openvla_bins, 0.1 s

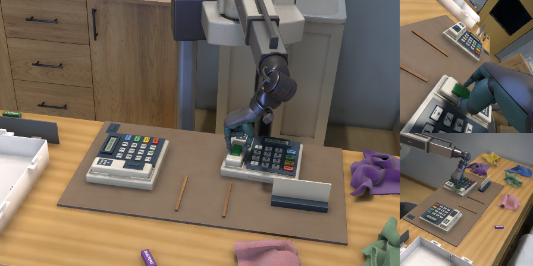R 105 38 1689, 1 84 54, -97 -13 22, 12, tips 15 24 122, 15 69 123, 7 34 76, -8 29 70, -17 31 61. Base. Camera 1025, 3 -84 -54

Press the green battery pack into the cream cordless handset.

128 125 125 128 128 128 49 128 128 128 128 128 128 128 130 130 128 128 131 128 128 129 128 128 128
